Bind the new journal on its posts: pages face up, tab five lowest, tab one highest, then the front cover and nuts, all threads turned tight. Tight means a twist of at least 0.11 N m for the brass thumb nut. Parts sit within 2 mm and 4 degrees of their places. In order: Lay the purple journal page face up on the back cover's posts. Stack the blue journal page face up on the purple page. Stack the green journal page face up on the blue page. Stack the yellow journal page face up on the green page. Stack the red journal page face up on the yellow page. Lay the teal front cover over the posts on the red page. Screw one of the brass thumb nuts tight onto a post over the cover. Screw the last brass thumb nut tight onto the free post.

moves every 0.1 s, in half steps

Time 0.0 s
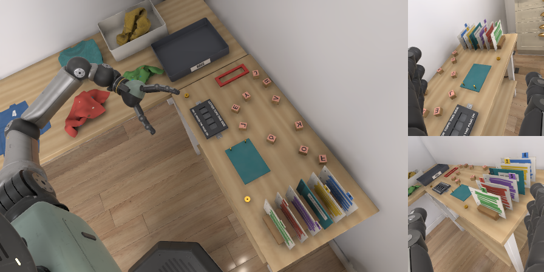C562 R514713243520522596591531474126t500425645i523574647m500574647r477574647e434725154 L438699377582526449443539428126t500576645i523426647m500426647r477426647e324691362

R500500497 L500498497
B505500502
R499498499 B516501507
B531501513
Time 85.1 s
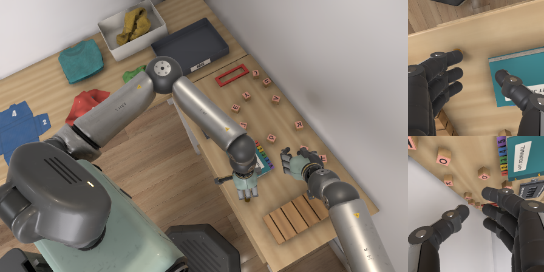C562 R539730342486574565402500478016t500482645i523516646m500516646r477516647e559654223 L500755326500600500481500598039t500533645i523476647m500476646r477476647e452654373

L500520462500470500500t500490498i500506499m500506499r500506499
L500512477500482500500t500497500i500501500m500501500r500501500
L499504488499490498500t500497500
Lt500492498i500502499m500502499r500502499
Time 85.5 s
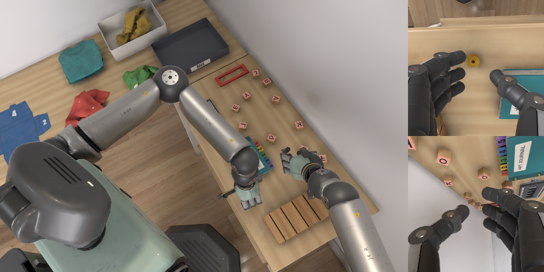C562 R539730342486574566402500478016t500482645i523516646m500516646r477516647e559654223 L501758320500600500464500593032t500527645i523478647m500478646r477478646e455658370

L497500500500498500500t500498500i500498500m500498500r500498500
hold
Lm500498501r500498501
hold
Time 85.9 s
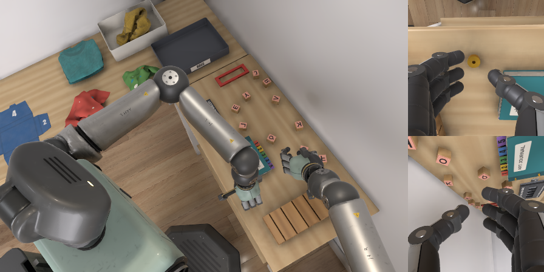C562 R539730342486574565402500478016t500482645i523516646m500516646r477516647e559654223 L501758320500600500464500593030t500525645i523477646m500477646r477477646e455658370

hold
L496502498500498500500
L498508497500494500500
L499518496502488499500
L498524494502486499500
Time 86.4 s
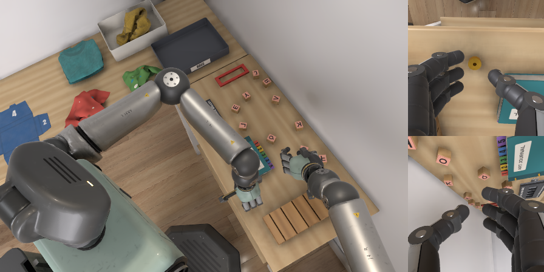C562 R539730342486574566402500478016t500482645i523516646m500516646r477516647e559654223 L501760320500600500460500592031t500525645i523477647m500477647r477477647e456660369

L498522497500490500500
L496520498500494500500
L497518500
L497516500
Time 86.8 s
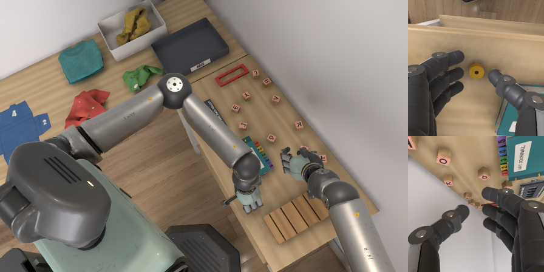C562 R539730342486574565402500478016t500482645i523516646m500516646r477516647e559654223 L501766319500600500454500589031t500525645i523477647m500477647r477477647e456664368

L497512500
L497508500
hold
hold
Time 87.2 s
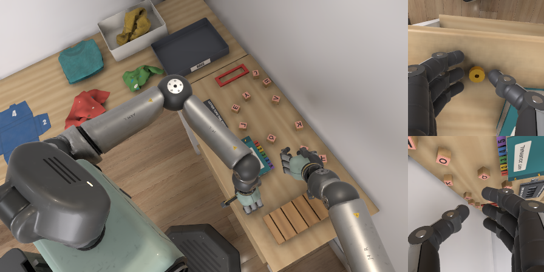C562 R539730342486574566402500478016t500482645i523516646m500516646r477516647e559654223 L501767319500600500454500589030t500525645i523477646m500477646r477477646e456665368

Lt500499500i500501500m500501500r500501500
Lt500496500i500505500m500505500r500505500
hold
Lt500496500
Lt500496500i500505500m500505500r500505500
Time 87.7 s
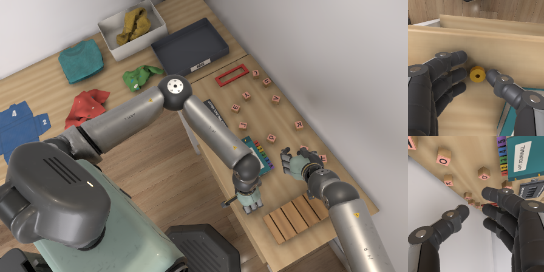C562 R539730342486574566402500478016t500482645i523516646m500516646r477516647e559654223 L501767319500600500454500589023t500522645i523481646m500481646r477481646e456665368

Lt500496500
Lt500496500i500505500m500505500r500505500
Lt500496500i500505500m500505500r500505500
Lt500501500i500505500m500500501r500505500
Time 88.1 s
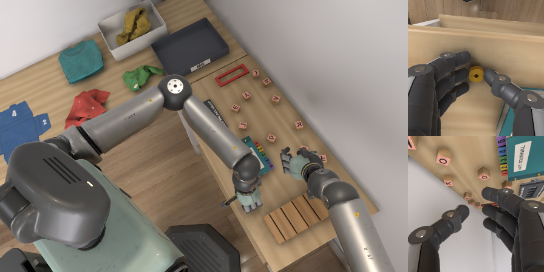C562 R539730342486574566402500478016t500482645i523516646m500516646r477516647e559654223 L501767319500600500454500589018t500519645i523485646m500484647r477485646e456665368

Lt500501500i500505500m500499500r500505500
Li500505500r500505500
Li500505500r500505500
Li500505500r500505500
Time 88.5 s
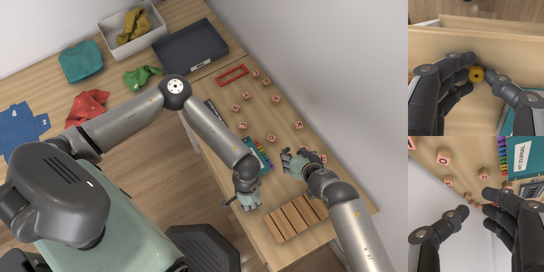C562 R539730342486574566402500478016t500482645i523516646m500516646r477516647e559654223 L501767319500600500454500589018t500519645i523491647m500483646r477491646e456665368

Li500505500r500505500
Lt500497499i500499500m500502500r500499500
Lt500493498i500499499m500504499r500499499
hold
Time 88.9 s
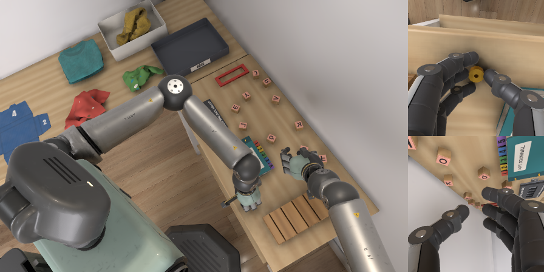C562 R539730342486574566402500478016t500482645i523516646m500516646r477516647e559654223 L501767319500600500454500589017t500518644i523494646m500484646r477493646e456665368

Li500502499r500502499
hold
Lt500496499
hold
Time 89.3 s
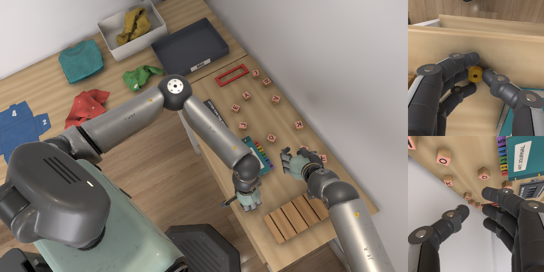C562 R539730342486574566402500478016t500482645i523516646m500516646r477516647e559654223 L501767319500600500454500589016t500517644i523495645m500483646r477495645e456665368

hold
L498498501
L498492501
L497478500m500506499
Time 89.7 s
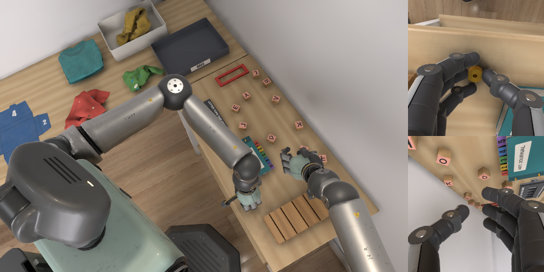C562 R539730342486574565402500478016t500482645i523516646m500516646r477516647e559654223 L501766319500600500454500589016t500516644i523495645m500483647r477495645e456665368

L497462502500498500500
L494452515500486500500e493462513
Re500500503 L492450529499472498500e486446521
L489458547499454498500e478446527
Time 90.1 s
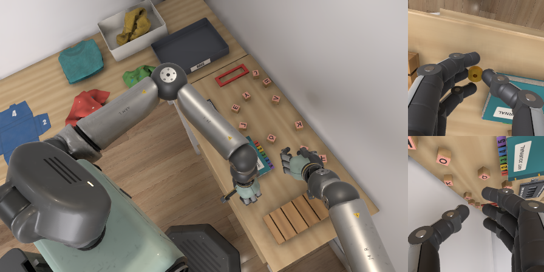C562 R539730342486574566402500478016t500482645i523516646m500516646r477516647e559654223 L500757324501600500441500581016t500516644i523495645m500483647r477495645e454657371

Re500502503 L486470562500440500500e471460531
L485478571500434500500e461478538
L483482572500432500500
L485480571500432500500
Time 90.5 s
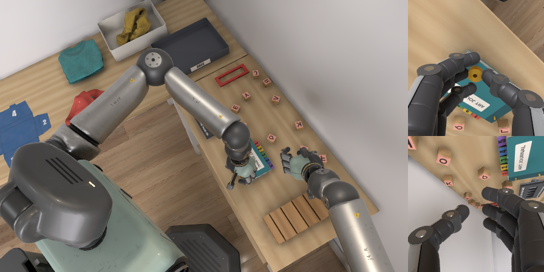C562 R540730343486574566402500478016t500482645i523516646m500516646r477516647e559655223 L497752339501600500409501542016t500516644i523495645m500483647r477495645e446651380

R494500499 L482488570500430500500e464482529
R484508500 L483494572500430500500e466478524
R471518502 L486494572500430500500i500501500m500507497
R451534508e505514529 L483500572500432500500
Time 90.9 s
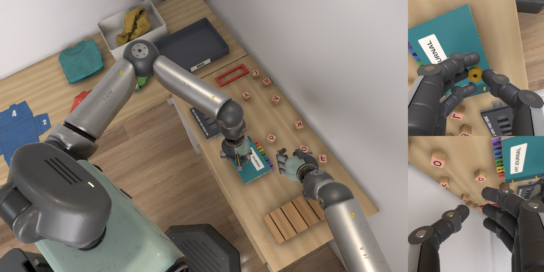C562 R537732343485574565402500478016t500482645i523516646m500516646r477516647e559656224 L495750353500600500400500496016t500516644i523496645m500483647r477495645e437649387

R435548511e504518538 L483504572500432500500
R423554512 L483506569500432500500
R419558510 L484510566500436500500
R422556511 L488516553503450500500
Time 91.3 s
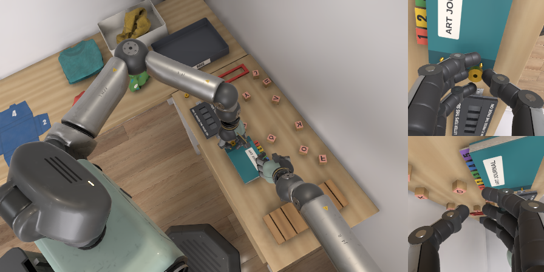C562 R519746345486574565402500479016t500482645i523516646m500516646r477516647e559661233 L491753370500600499417500444016t500517644i523496645m500483647r477495645e428652392

R431552509 L490522536503466500500
R449546507 L495518517502482499500
R470536504 L498512504
R486528498 L499506498500500500500
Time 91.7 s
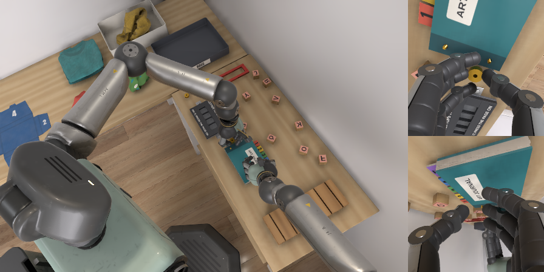C562 R509755347486574565402500479016t500482645i523516646m500516646r477516647e558669241 L491757374500600500425500434016t500517644i523496645m500483647r477495645e426656393

R493526498
R499524498e497508510
R500520500e497506510
R500514500
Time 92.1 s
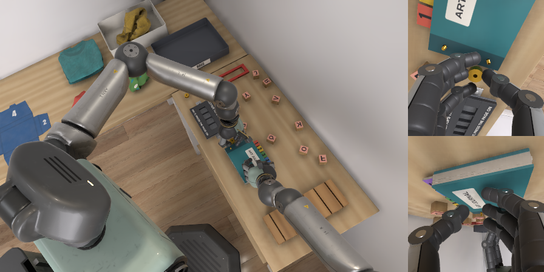C562 R509760347485574566402500479016t500482645i523515645m500516646r477516647e558672242 L491757373500600500425500434016t500517644i523496645m500483647r477495645e427656393

R499512498
R500512497499500498500i500501502
Ri500502503
Ri500503503
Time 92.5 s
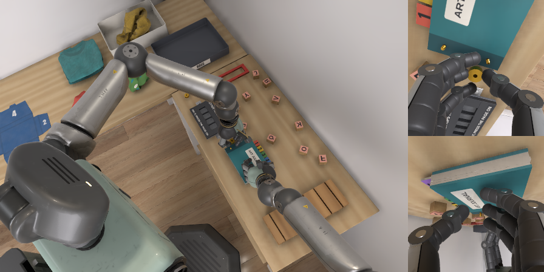C562 R509760347485574566402500478016t500482645i523514645m500516646r477516647e558672242 L491757373500600500424500434016t500517644i523496645m500483647r477495645e427656393

hold
Ri500504503
hold
Ri500505504
L501500502
hold
Ri500506503
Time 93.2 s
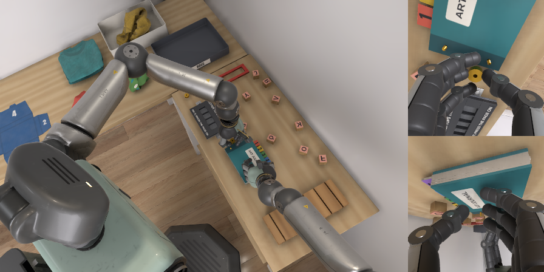C562 R509759347485574566402499478016t500482645i523514646m500516646r477516647e558672242 L491757374500600500424500434016t500517644i523496645m500483647r477495645e427656393

hold
Ri500507503
L498498497500498500500
L495498494500494500500
Ri500507503 L493500488502488499500
Ri500508504 L491502482504484499500
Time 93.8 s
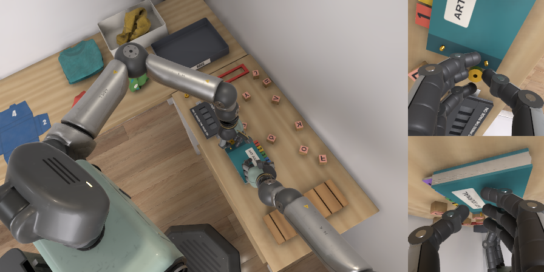C562 R509759347485574566402500478016t500482645i523515646m500516646r477516647e558672242 L491757372501600501428501431016t500517644i523496645m500483647r477495645e427657393

L489504480504484499500
L492504483504486499500
L495506491502490499500
Ri500508503 L499508496
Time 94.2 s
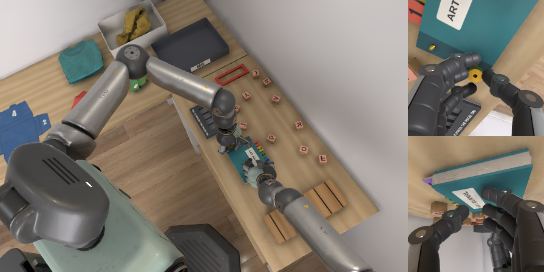C562 R509759347485574566402500479016t500482645i523515646m500516646r477516647e558672242 L489758369501600504435503424016t500517644i523496645m500483647r477495645e427658393

Ri500509503 L499510498
L497510500
L498510501
L498508501e506500498
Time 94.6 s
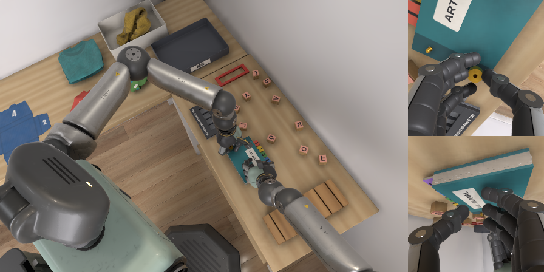C562 R509759347485574566402500479016t500482645i523516646m500516646r477516647e558672242 L489761369501600503436503424016t500517644i523496645m500483647r477495645e427660393

Ri500509504
L499500498
hold
hold
L499500498498516501500t500495499m500508498r500501500
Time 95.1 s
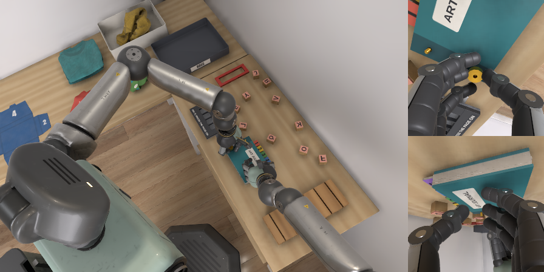C562 R509759347485574566402500479016t500482645i523515646m500516646r477516647e558672242 L489761369501600503435503424016t500517644i523496645m500483647r477495645e427659393

L499500498498536501500i500501500
Ri500510504 L500500500497558500500t500495498m500509497
L498500501496578501500t500494498r500502500e503482500
L498498501497596502500i500501500
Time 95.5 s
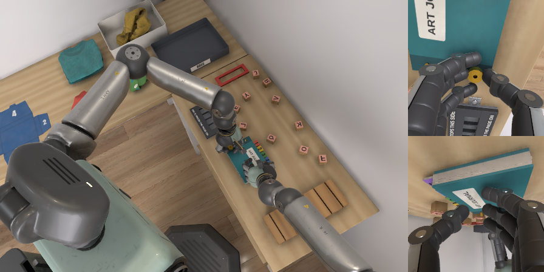C562 R509759347485574565402500479016t500482645i523516646m500516646r477516647e558672242 L489761369501600501410501457015t500516645i523497645m500484647r477496645e427657393

L498500501497608502500m500509497
L498500501498614501500e514470492
Ri500510504 L498498501500616500500
L498498501500612500500
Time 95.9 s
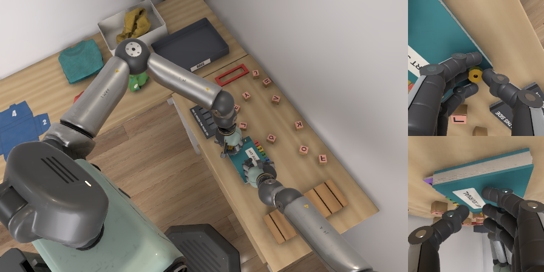C562 R509759347485574566402500478016t500482645i523516646m500516646r477516647e558671242 L489761369500600500408500538015t500517645i523498645m500484646r477498645e430650391

L500498503500614500500e514472489
L500498503500614500500
L500498503500616500500e516468485
L501498502500614500500
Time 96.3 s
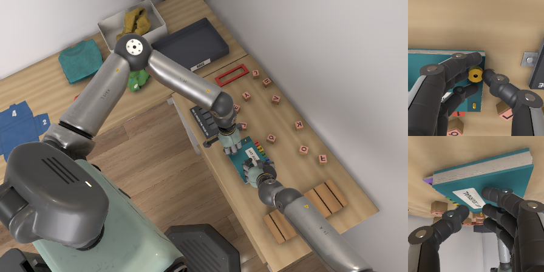C562 R509759347485574566402500479016t500482645i523516646m500516646r477516647e558671242 L488761369500600500470500595015t500517645i523498645m500484646r477498645e433644389

Ri500511504 L501498502500614500500e508486491
L501498502500614500500e503500498
L501498502500614500500e502500499
L501500502500612500500e504506499
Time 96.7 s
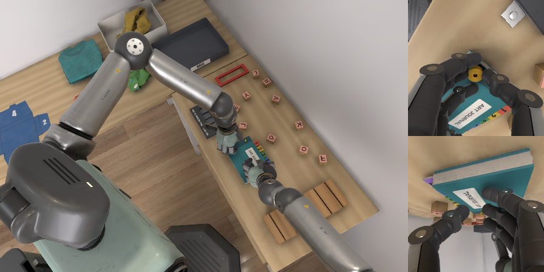C562 R509759347485574566402500479016t500482645i523516646m500516646r477516647e558672242 L489761369500600500553500585015t500516645i523498645m500484647r477498645e434642388

L503498500500614500500e504506499
L503498500500616500500e502502499
L502500499500614500500e502502499
L502498499500612500500m500511496e502500499
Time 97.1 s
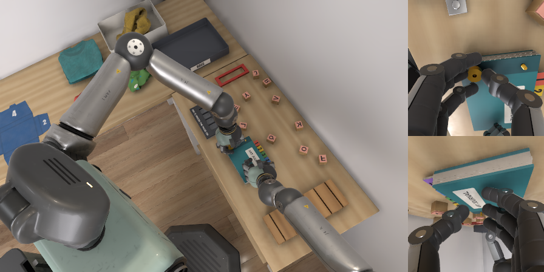C562 R509759347485574566402500479016t500482645i523516646m500516646r477516647e558672242 L489761369500600500597500525015t500516645i523498645m500483647r477498645e434642388

L502498499500614500500e503506500
L500500497500616500500e501506502
L499500498498614501500e502500499
L499498498498614501500e500504500
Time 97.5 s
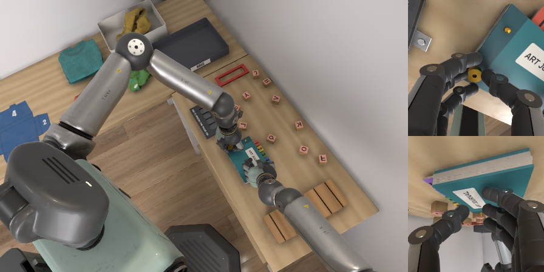C562 R509759347485574566402500479016t500482645i523516647m500516646r477516647e558672242 L489761369500600500576500434015t500516645i523498645m500483647r477498645e434643388

L499498498500616500500t500496499m500508498e500500500
L499500498499614498500t500499500m500503500e500500500
L499498498500610500500t500501500m500499500
L499498498500602500500i500499500r500499500
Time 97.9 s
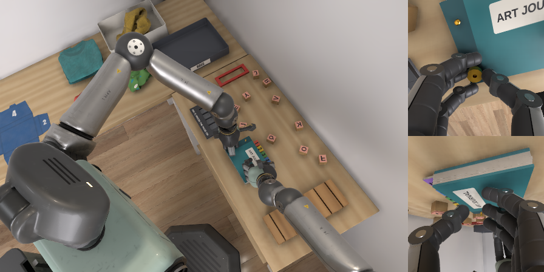C562 R509759347485574566402500479016t500482645i523516647m500516646r477516647e558672242 L489761369500600500510500400016t500516645i523498645m500482647r477498645e434642387

L499500498500586500500i500498500m500499499r500498500
L497500500500552500500t500501499
Lt500503500i500496500m500497500r500496500
Lt500508500i500490501m500494500r500490501
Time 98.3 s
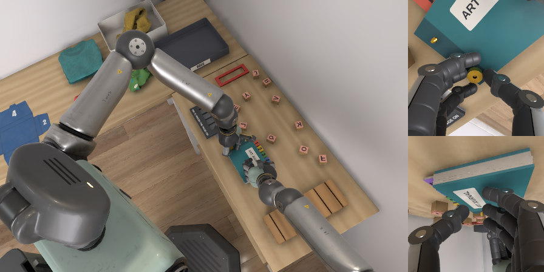C562 R509759347485574566402500479016t500482645i523516647m500516646r477516647e558672242 L489761368500600500459500409020t500518645i523496645m500481647r477496645e436638385

Lt500508500i500485501m500494500r500485501
Lt500505500i500486501m500497500r500486501
Lt500501500
L498498501500490500500t500499500m500502500
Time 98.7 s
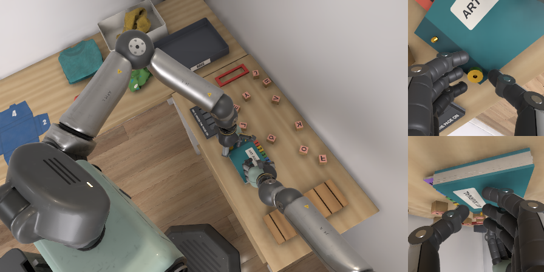C562 R509759347485574566402500479016t500482645i523516647m500516646r477516647e558672242 L489761369500600500459500409031t500525645i523481646m500476647r477481646e436639385

L497498500500474500500t500498500
L497498500500454500500m500503500
L498498501500432500500
L498498501500414500500
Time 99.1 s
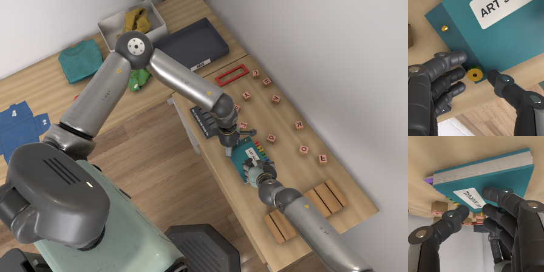C562 R509759347485574566402500479016t500482645i523516647m500516646r477516647e558672242 L489761369500600500492500400027t500523645i523479646m500479647r477479646e434641387

L498500501500398500500
L498500501500390500500
Ri500510504 L497500502500386500500
L497500502500386500500
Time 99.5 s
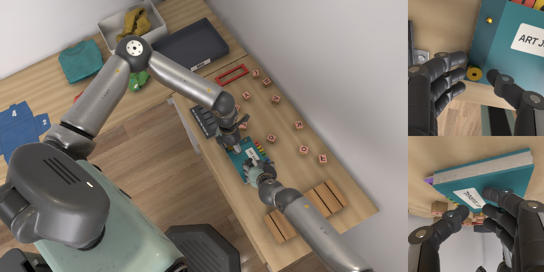C562 R509759347485574566402500479016t500482645i523516647m500516646r477516647e558672242 L489761369500600500568500426026t500523645i523479646m500479647r477479646e431648390

L497500500500388500500
L497500500502386499500e491524507
L497500500502386499500
L497500500500386500500
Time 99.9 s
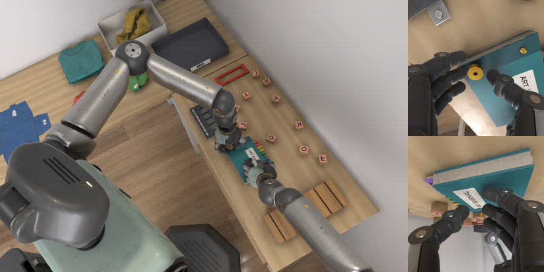C562 R509759347485574566402500479016t500482645i523516647m500516646r477516647e558672242 L489761369500600500600500492026t500523645i523479646m500479647r477479646e428654392

L497500500500386500500
L499500498500386500500
L499500498500386500500e494526502
L497500500500384500500e498518501
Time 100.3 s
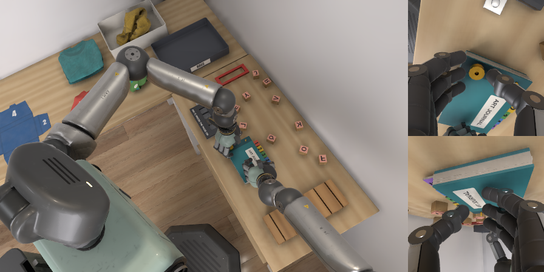C562 R509759347485574566402500479016t500482645i523516647m500516646r477516647e558672242 L489761369500600500571500571026t500523645i523479646m500479647r477479646e426660393

L497500500500384500500e504500499
L499500498500386500500
L500498500500386500500e509498498
L498500501500386500500
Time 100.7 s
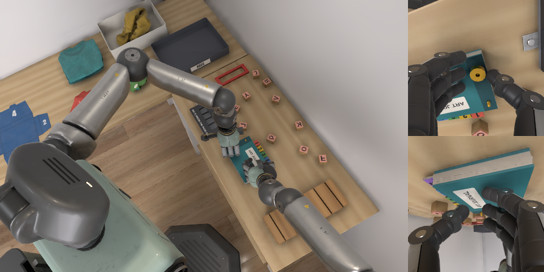C562 R509759347485574566402500479016t500482645i523516647m500516646r477516647e558672242 L489761369500600500481500598026t500523645i523479646m500479647r477479646e426661393

L500498500502384499500e502496499
L497500500500386500500e509498498
Ri500510503 L499498498500388500500e502500499
L499500498500386500500e502500499
